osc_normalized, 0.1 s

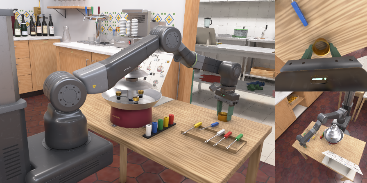R 746 -282 781, 0 0 -100, 39 92 0, 56. Base. Camera -366 -697 1219, 72 63 -29, 67 -75 3

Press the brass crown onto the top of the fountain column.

[-0.004, 0.005, 0.052, 0.000, 0.000, 0.000, 0.16, 0.000, 0.000, 0.000]
